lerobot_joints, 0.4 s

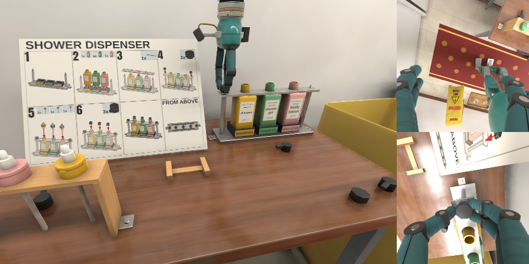R joints 87 58 -73 64 -86 87 -133, 585 -322 157, 1 1 -100, 92 -39 0, 18, tips 0 -18 145, 12 18 146, -12 17 146. L joints 65 93 -21 111 -69 115 -47, 343 380 352, 0 0 -100, 0 -100 0, 126, tips 0 75 145, 12 -74 147, -12 -74 147. Torso joints 480. Base. Head -27 27. Camera 190 -42 264, 79 -40 -45, -45 -89 0
{"right_j1.pos": 87.3, "right_j2.pos": 57.8, "right_j3.pos": -73.0, "right_j4.pos": 63.7, "right_j5.pos": -86.3, "right_j6.pos": 87.2, "right_j7.pos": -132.9, "right_grip.pos": 15, "right_thumb_x.pos": 0.0, "right_thumb_y.pos": -18.1, "right_thumb_z.pos": 144.9, "right_index_x.pos": 11.5, "right_index_y.pos": 17.6, "right_index_z.pos": 146.2, "right_middle_x.pos": -11.5, "right_middle_y.pos": 17.0, "right_middle_z.pos": 146.2, "left_j1.pos": 64.8, "left_j2.pos": 93.2, "left_j3.pos": -21.1, "left_j4.pos": 111.1, "left_j5.pos": -68.5, "left_j6.pos": 115.5, "left_j7.pos": -47.1, "left_grip.pos": 100, "left_thumb_x.pos": 0.0, "left_thumb_y.pos": 75.1, "left_thumb_z.pos": 145.4, "left_index_x.pos": 11.5, "left_index_y.pos": -74.1, "left_index_z.pos": 146.5, "left_middle_x.pos": -11.5, "left_middle_y.pos": -74.1, "left_middle_z.pos": 146.5, "t1.pos": 479.7, "forward.pos": 0.0, "left.pos": 0.0, "turn_left.pos": 0.0, "pan.pos": -27.0, "tilt.pos": 27.0}

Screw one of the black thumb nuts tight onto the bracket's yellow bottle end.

{"right_j1.pos": 88.5, "right_j2.pos": 57.8, "right_j3.pos": -75.4, "right_j4.pos": 62.9, "right_j5.pos": -84.5, "right_j6.pos": 86.2, "right_j7.pos": -79.3, "right_grip.pos": 3, "right_thumb_x.pos": 0.0, "right_thumb_y.pos": -1.0, "right_thumb_z.pos": 138.0, "right_index_x.pos": 11.5, "right_index_y.pos": 4.4, "right_index_z.pos": 141.7, "right_middle_x.pos": -11.5, "right_middle_y.pos": 4.7, "right_middle_z.pos": 141.8, "left_j1.pos": 64.8, "left_j2.pos": 93.1, "left_j3.pos": -21.1, "left_j4.pos": 111.1, "left_j5.pos": -68.6, "left_j6.pos": 115.5, "left_j7.pos": -47.1, "left_grip.pos": 100, "left_thumb_x.pos": 0.0, "left_thumb_y.pos": 75.1, "left_thumb_z.pos": 145.5, "left_index_x.pos": 11.5, "left_index_y.pos": -74.1, "left_index_z.pos": 146.5, "left_middle_x.pos": -11.5, "left_middle_y.pos": -74.1, "left_middle_z.pos": 146.5, "t1.pos": 480.0, "forward.pos": 0.0, "left.pos": 0.0, "turn_left.pos": 0.0, "pan.pos": -27.0, "tilt.pos": 27.0}
